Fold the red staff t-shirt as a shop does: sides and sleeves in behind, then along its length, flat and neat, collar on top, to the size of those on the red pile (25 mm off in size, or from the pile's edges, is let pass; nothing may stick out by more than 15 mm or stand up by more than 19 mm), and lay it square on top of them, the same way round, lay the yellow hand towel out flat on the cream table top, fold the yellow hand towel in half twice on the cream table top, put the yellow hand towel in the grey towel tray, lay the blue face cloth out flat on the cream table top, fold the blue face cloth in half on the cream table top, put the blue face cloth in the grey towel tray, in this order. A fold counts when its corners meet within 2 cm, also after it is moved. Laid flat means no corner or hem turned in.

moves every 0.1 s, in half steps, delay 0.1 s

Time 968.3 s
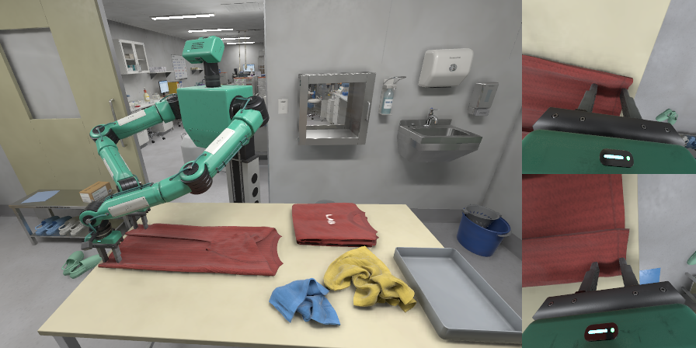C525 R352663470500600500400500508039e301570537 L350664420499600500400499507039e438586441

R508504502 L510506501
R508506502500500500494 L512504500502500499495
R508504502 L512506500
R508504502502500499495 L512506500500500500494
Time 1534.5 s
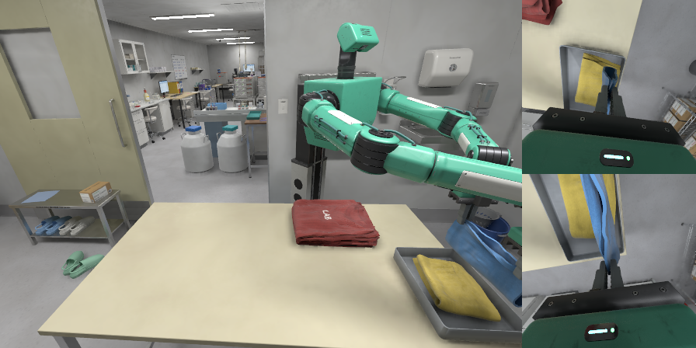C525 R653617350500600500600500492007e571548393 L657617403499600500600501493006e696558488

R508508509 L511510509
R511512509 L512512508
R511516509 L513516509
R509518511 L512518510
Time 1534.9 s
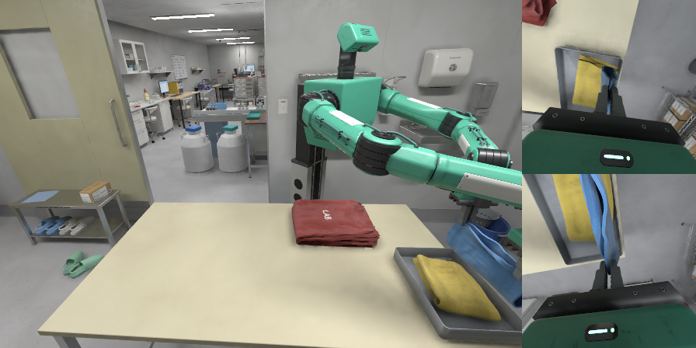C525 R655619351500600500600500491007e573550393 L660619404500600500600500492006e698559490

R509520511 L511520509
R508522507 L508522507
R505524507 L506526505
R503524505 L505526504501500498500
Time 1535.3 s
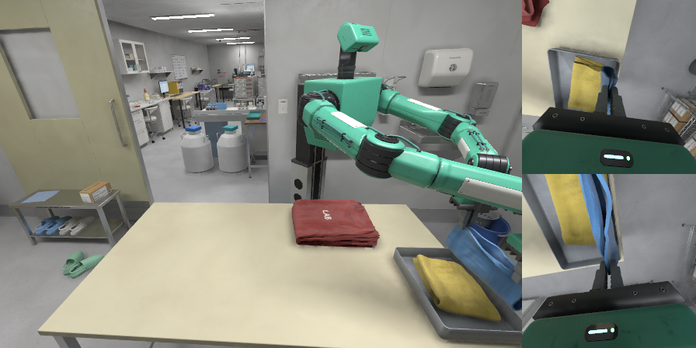C525 R657624352500600500600500491007e575552394 L662624406500600500600500492006e699562491

R502526504500500497500 L503524505500500497500
R502524504498500496500 L503524505498500496500
R499524504500500494500 L502526504500500494500
R498524506498500493500 L497524503498500493500
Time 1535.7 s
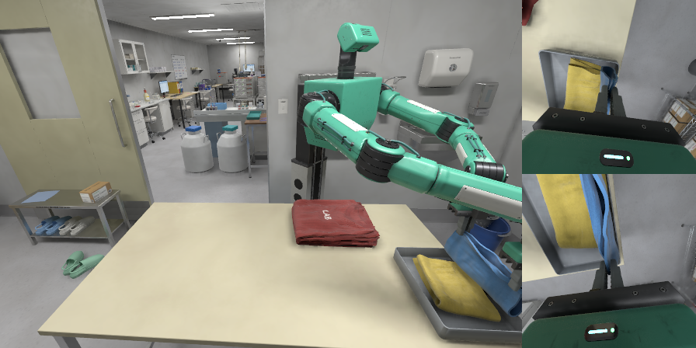C525 R658631352502600500600498491007e575556395 L663631406502600500600498491006e698566491

R490520505498500490500 L489518504498500490500
R483514504499500489500 L483514504499500489500
R479510503500500487500 L480512504499500489500
R478510505499500486500 L479512506498500487500e479496485
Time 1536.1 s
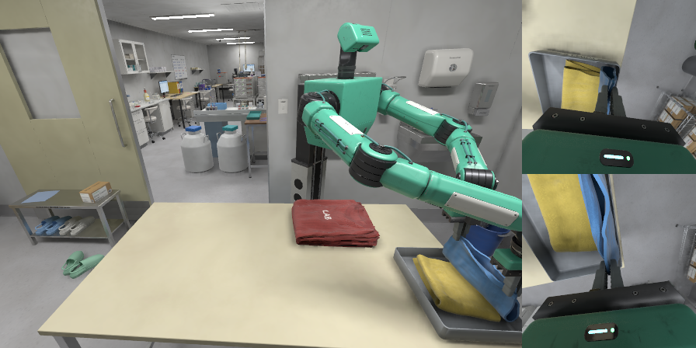C525 R656636353508600499599492491007e570558394 L661636406509600499599491491006e695567490

R479512506498498487500 L479512506498500487500
R481512507499498489500 L480510504499500489500
R482512506499500489500 L480512504499500489500
R480510504499500489500 L480512504499500489500
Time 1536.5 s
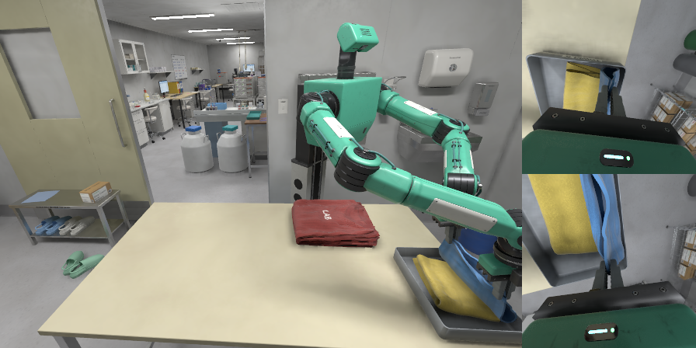C525 R651639353517598498598483491007e560560393 L656639406518598498598482491006e691566488

R478512505499500489500 L479512506498500490500
R478512505499500489500 L478512505498500490500
R480512504499500489500 L479514506501500490500
R480512504501500490500 L480514504501500490500
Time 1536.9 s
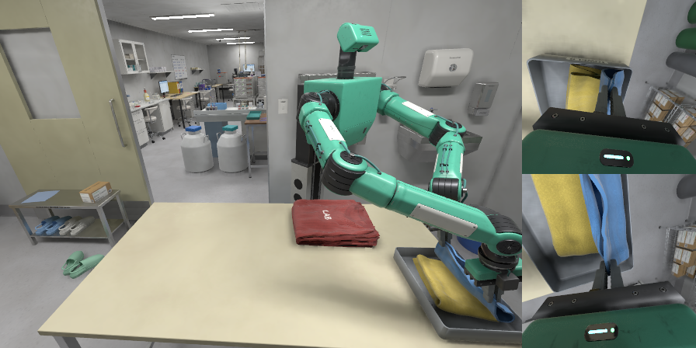C525 R647642353525597497596475491007e551563393 L652642407525597497596475492006e686568485

R480514504501500490500 L480514504498500490500
R480514504498500490500 L480514504498500490500
R482514506498500490500 L480514504499500492500
R482512506498500490500 L482514506499500492500
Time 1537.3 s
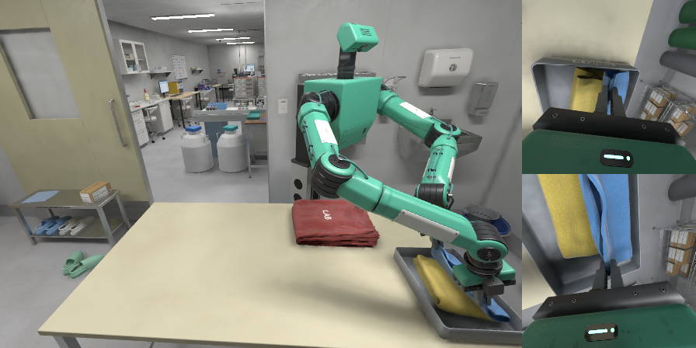C525 R642646354533594497594467492007e543565393 L647646407533594497594467492006e679570483

R482514506499500492500 L483514504498500490500
R483514504499500492500 L483514504499500492500
R485512503499500492500 L483512504498500493500
R486510504501500493500 L488512505498500493500
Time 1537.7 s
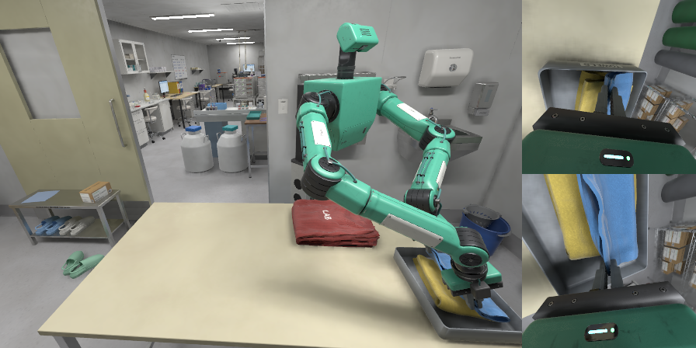C525 R638649354538592496592461492007e538567394 L643649407539592497592461492006e674571482

R489508504500500494500 L488510505
R490508505498500496500 L492508503501500496500
R493506505500500497500 L495506503
R495502503500500497500 L493502505500500497500
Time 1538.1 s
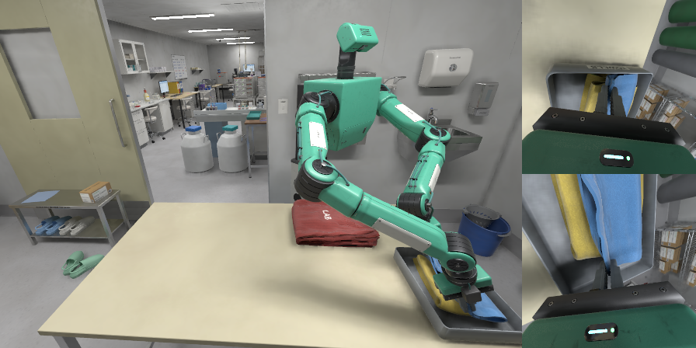C525 R636652354542591496590458492007e535568395 L641652408542591496590458492006e670573481

R496500502500500497500 L495500503
R497500503 L497500503498500499500
hold
hold
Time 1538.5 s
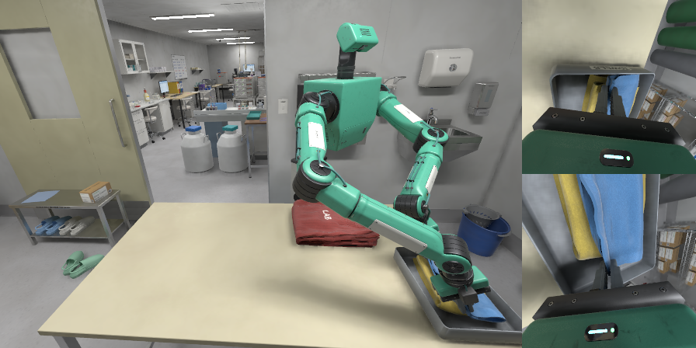C525 R635653354544590496590456492007e534569396 L640653408544590496589456492006e669573481

L500498503
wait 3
R502496504
L502496504
R500496506
hold
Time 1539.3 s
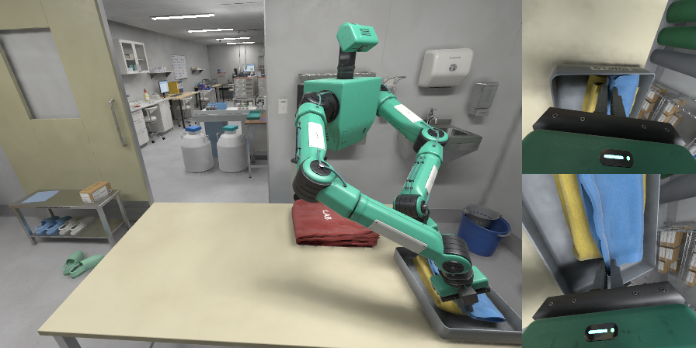C525 R635653354543590496590456492007e534569396 L640653408544590496589456492006e669573481

hold
hold
R496498502499500510509 L495500503502500510510
R490498502500500518519 L490500505501502520520
R492498503500500524500 L490500505502502525500
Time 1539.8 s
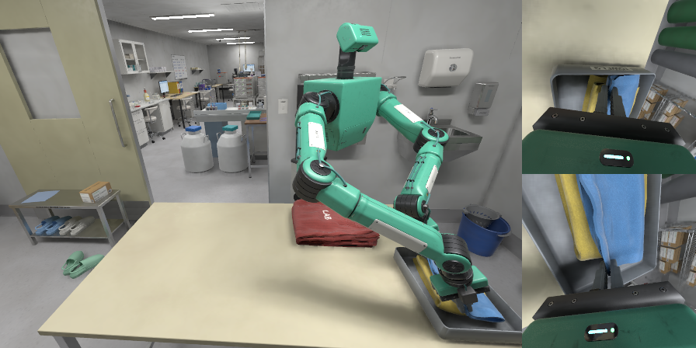C525 R634653354539592496592461492024e536568395 L639653408539592497592461492025e671574482

R490498505501500527510 L490498505502500525510
R487494502501500527500 L489496504502500525500e519504508
R485492503502500528506 L485494503502500528506e519504508
R487490502502500525500 L487492502502500525500
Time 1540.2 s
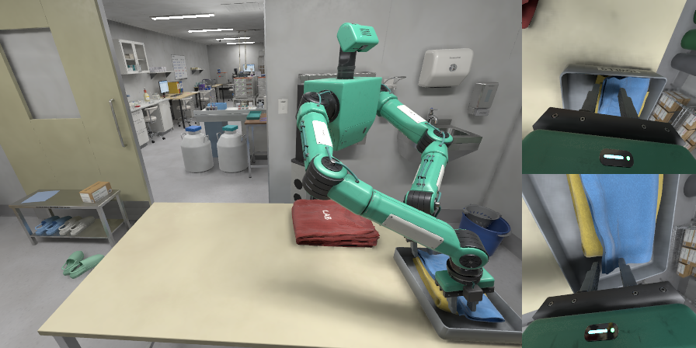C525 R632653355523597497597477491036e541566394 L637653408523597498597477491036e676575483

R490488505502500523500 L492488503502500523500
R493482502501500520500 L495482503501500520500
R497476503501500514504 L496478505501500514504
R497470503499500510500 L499470504501500508500
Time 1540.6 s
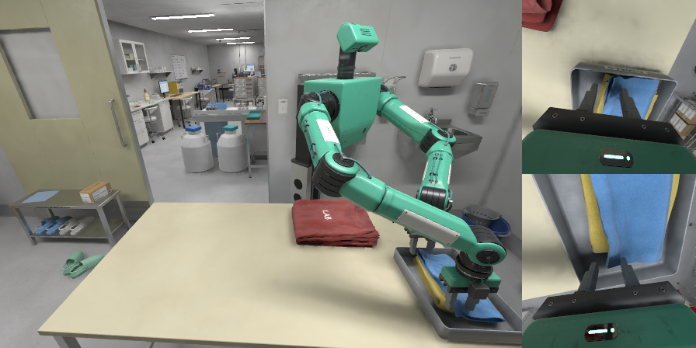C525 R630650355504600499600496491046e549563393 L635650408504600500599496490046e681576486

R499464504499500507500 L497462503500500506500
R500456503 L499456504
R500452503500500500504 L502454504499500502504
R497456503 L500458503
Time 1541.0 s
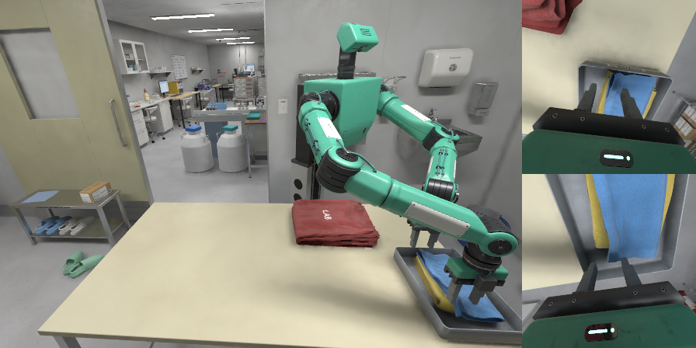C525 R630643355500600499600500491046e549559392 L634643408500600500600500490046e683574486

R499462502 L499464502
R500472503 L497470503
R500482503 L499480504
R500488503 Le497490495
